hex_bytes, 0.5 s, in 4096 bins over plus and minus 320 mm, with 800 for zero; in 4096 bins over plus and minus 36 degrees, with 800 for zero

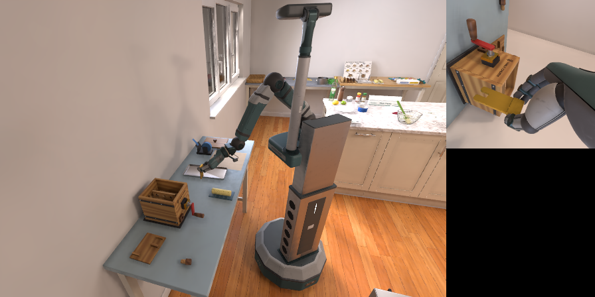R -143 667 936, -82 49 29, -34 -1 -94, 29, tips 15 24 124, 21 68 126, 5 69 125. Base. Camera 908, -2 51 86, 100 4 0

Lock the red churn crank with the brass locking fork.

7FD7F8808800800800D8C8008008008008008008008008007447F98DB
